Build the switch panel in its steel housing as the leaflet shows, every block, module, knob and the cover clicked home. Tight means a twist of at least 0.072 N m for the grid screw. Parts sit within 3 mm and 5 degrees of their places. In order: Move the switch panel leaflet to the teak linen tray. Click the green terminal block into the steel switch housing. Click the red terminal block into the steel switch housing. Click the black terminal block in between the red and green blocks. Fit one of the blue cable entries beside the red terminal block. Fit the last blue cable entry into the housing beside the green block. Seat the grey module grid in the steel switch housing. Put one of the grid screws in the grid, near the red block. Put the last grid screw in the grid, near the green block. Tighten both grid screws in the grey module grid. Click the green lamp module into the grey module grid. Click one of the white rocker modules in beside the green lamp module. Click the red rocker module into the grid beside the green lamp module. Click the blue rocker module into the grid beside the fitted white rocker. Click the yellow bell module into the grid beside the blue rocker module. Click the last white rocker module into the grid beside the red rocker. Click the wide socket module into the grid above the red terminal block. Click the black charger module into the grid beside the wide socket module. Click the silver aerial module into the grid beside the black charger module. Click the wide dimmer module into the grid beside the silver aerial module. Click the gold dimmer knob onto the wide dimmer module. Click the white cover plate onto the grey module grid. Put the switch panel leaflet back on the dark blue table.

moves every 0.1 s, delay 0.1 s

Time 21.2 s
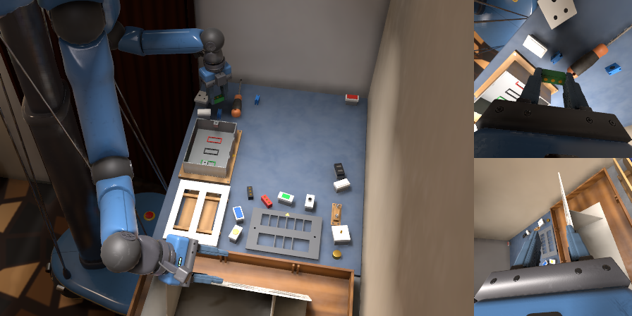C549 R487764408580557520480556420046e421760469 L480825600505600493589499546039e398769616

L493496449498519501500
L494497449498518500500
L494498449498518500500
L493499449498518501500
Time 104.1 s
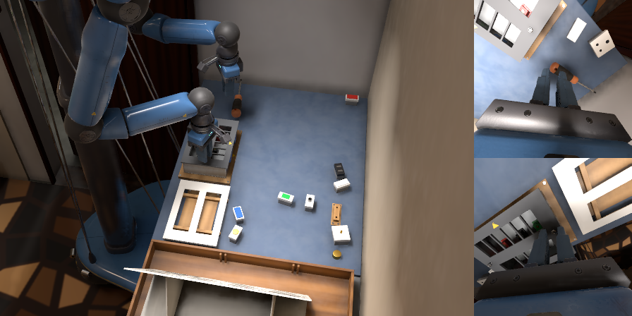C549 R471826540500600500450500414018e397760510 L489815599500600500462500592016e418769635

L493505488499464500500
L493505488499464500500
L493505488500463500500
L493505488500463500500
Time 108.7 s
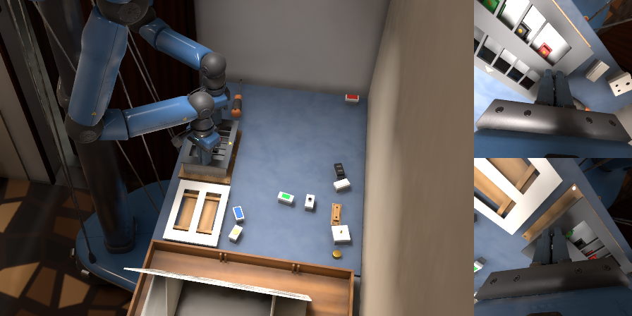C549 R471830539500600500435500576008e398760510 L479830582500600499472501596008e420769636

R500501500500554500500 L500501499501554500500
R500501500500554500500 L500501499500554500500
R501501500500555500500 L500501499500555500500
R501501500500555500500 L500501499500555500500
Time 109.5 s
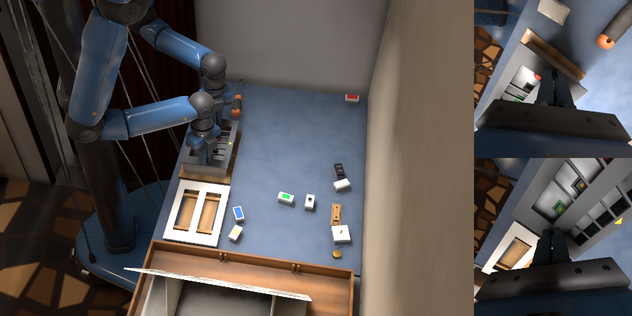C549 R471830540500600500582500557008e398761510 L479830582500600500598500519008e420769636

R500501500500555500500 L500501499500554500500
R500501500500554500500 L500501499500554500500
R500501500500554500500 L500500499500554500500
R500501500500554500500 L500500499500554500500
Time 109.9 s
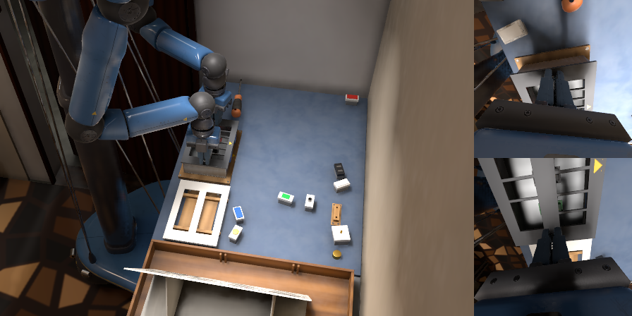C549 R471830540500600500597500477007e398761510 L479830582500600500580500440008e420769636

R500501500500542500500 L500500499500542500500
R500501500500520500500 L500500499500521500500
R500501500500505500500
hold
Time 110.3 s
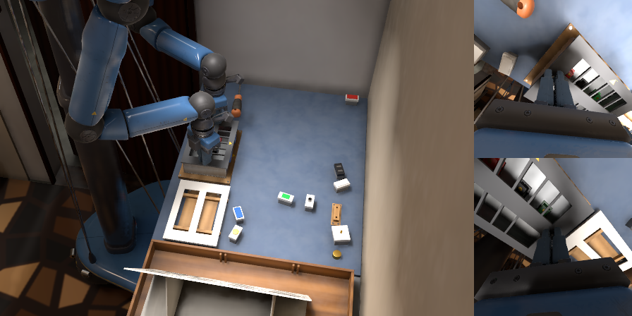C549 R471830540500600500569500427007e398761510 L479830582500600500532500405008e420769636

hold
R500501500500500500510 L500500499500499500510
R500501500500500500507 L500500499500499500507
hold
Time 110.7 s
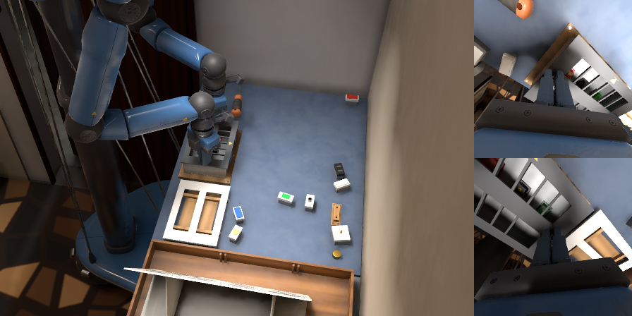C549 R471830540500600500568500427007e398761510 L479830582500600500532500405008e420769636

hold
hold
hold
R499501500500488500500 L500502501500488500500
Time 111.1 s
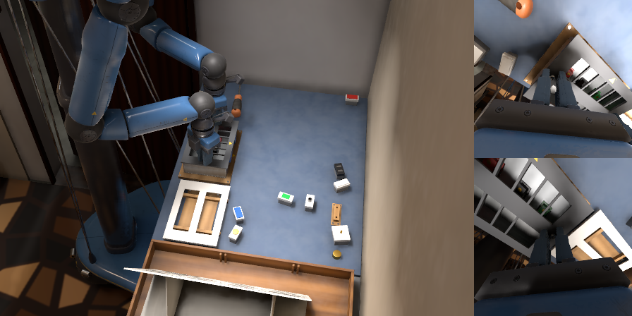C549 R471830540500600500568500427015e398761510 L479830582500600500533500405015e420769636

R499501500500466500500 L500502501500466500500
R500501500500450500500 L500501500500450500500
R500501500500446500500 L500501500500446500500
R500501500500446500500 L500501500500445500500
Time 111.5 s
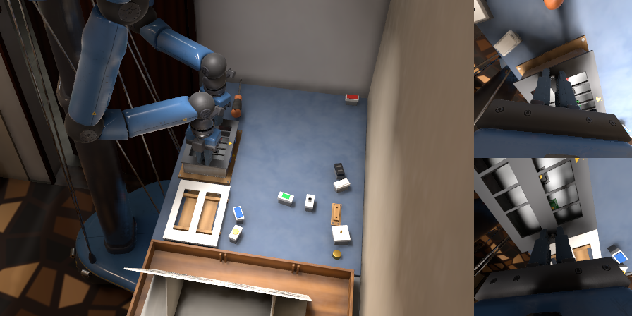C549 R471830540500600500596500474015e398761510 L479830582500600500577500437015e420769636

R500501500500445500500 L499501500500445500500
R500501500500445500500 L499501500500446500500
R500501500500446500500 L500501500500446500500
R500501500500446500500 L500501500500445500500
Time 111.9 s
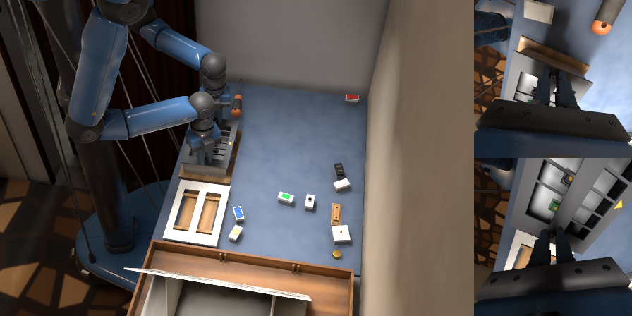C549 R471830540500600500584500554015e398761510 L479830582500600500599500514015e420769636

R500501500500445500500 L500501500500445500500
R500501500500446500500 L500501500500446500500
R500501500500446500500 L500501500500446500500
R500501500499445500500 L500502500500446500500
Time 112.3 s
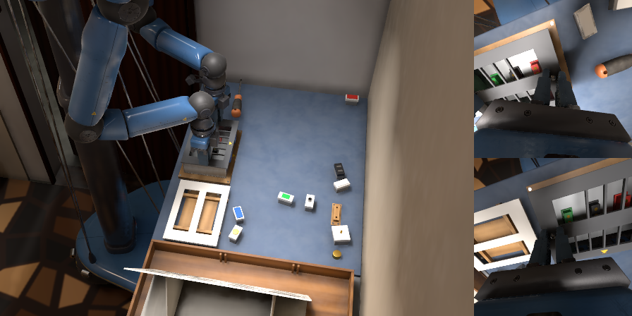C549 R471830540500600500517500598015e398760510 L479830582500600500556500583015e420769636

R500501500499445500500 L500502500500446500500
R500501500500446500500 L500501500500445500500
R500501499500446500500 L500501500500445500500
R500502500500445500500 L500501500500446500500
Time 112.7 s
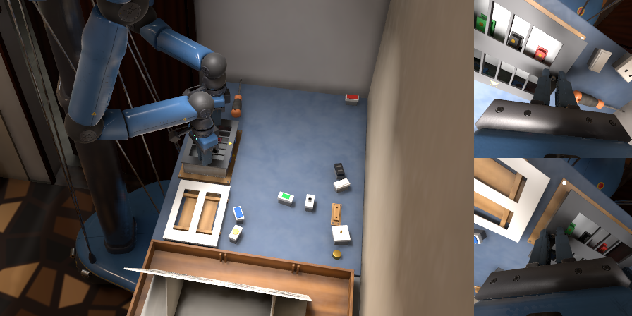C549 R471830540500600500439500579015e398760510 L479830582500600500475500597015e420769636

R500502500500446500500 L500501500500446499500
R500501500500446500500 L500501500500445499500
R500501500499446500500 L500501500500446500500
R500501500499446500500 L500501500500446500500
